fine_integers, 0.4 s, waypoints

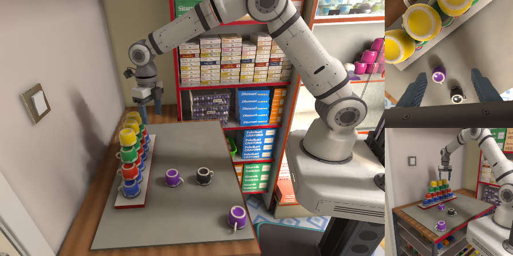R 671 44 1056, 1 0 -100, -30 -95 0, 68. Base. Camera 366 706 1441, 20 -83 -53, -98 -21 -4
67129,4383,105644,-31025,4708,-78,6767,0,0,0

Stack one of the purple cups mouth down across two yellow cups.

53942,11897,100434,-31278,-2737,38,6767,14,0,0
